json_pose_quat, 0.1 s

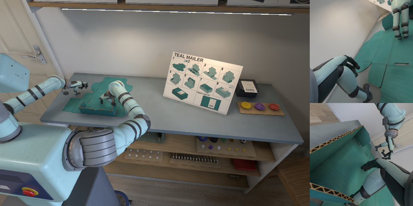R 547 -37 13, 18 -1 -98, 17 98 2, 81, tips 13 -9 102, 18 85 105, 3 90 105. L 622 162 35, 18 -13 -98, -81 54 -22, 30, tips 13 -10 91, 13 -69 92, 5 -36 63. Base. Camera -208 -455 820, 70 10 -71, 13 -99 -1
{"right": {"position": [0.547, -0.037, 0.013], "rotation": [0.088, 0.087, 0.992, 0.003], "gripper": 0.081, "thumb": [0.013, -0.009, 0.102], "index": [0.018, 0.085, 0.105], "middle": [0.003, 0.090, 0.105]}, "left": {"position": [0.622, 0.162, 0.035], "rotation": [0.048, -0.468, 0.876, -0.101], "gripper": 0.030, "thumb": [0.013, -0.010, 0.091], "index": [0.013, -0.069, 0.092], "middle": [0.005, -0.036, 0.063]}, "base": [0.000, 0.000, 0.000]}

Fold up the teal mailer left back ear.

{"right": {"position": [0.546, -0.039, 0.002], "rotation": [0.086, 0.084, 0.993, -0.008], "gripper": 0.069, "thumb": [0.015, -0.006, 0.103], "index": [0.020, 0.073, 0.107], "middle": [0.004, 0.091, 0.105]}, "left": {"position": [0.637, 0.163, 0.008], "rotation": [0.048, -0.462, 0.880, -0.102], "middle": [0.005, -0.036, 0.062]}}
